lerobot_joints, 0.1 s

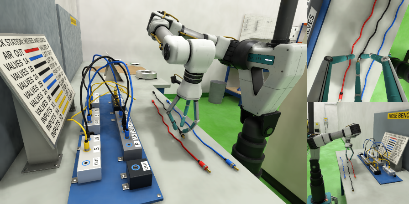R joints 114 16 -108 107 -76 86 95, 396 5 42, -2 -21 -98, -99 14 -1, 24, tips 0 -18 200, 16 9 199, -16 9 200. Torso joints 277. Base. Camera 682 523 354, -29 -89 -35, -96 29 6
{"j1.pos": 113.6, "j2.pos": 15.7, "j3.pos": -107.6, "j4.pos": 106.8, "j5.pos": -76.1, "j6.pos": 85.8, "j7.pos": 94.5, "grip.pos": 14, "thumb_x.pos": 0.0, "thumb_y.pos": -18.4, "thumb_z.pos": 199.6, "index_x.pos": 15.8, "index_y.pos": 9.0, "index_z.pos": 199.5, "middle_x.pos": -16.0, "middle_y.pos": 9.3, "middle_z.pos": 199.8, "t1.pos": 276.5, "forward.pos": 0.0, "left.pos": 0.0, "turn_left.pos": 0.0}

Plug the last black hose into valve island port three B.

{"j1.pos": 112.6, "j2.pos": 24.9, "j3.pos": -105.4, "j4.pos": 115.1, "j5.pos": -79.1, "j6.pos": 78.6, "j7.pos": 94.8, "grip.pos": 14, "thumb_x.pos": 0.0, "thumb_y.pos": -18.7, "thumb_z.pos": 199.6, "index_x.pos": 16.1, "index_y.pos": 8.8, "index_z.pos": 199.4, "middle_x.pos": -16.2, "middle_y.pos": 9.3, "middle_z.pos": 199.8, "t1.pos": 276.5, "forward.pos": -0.2, "left.pos": 0.2, "turn_left.pos": 0.0}
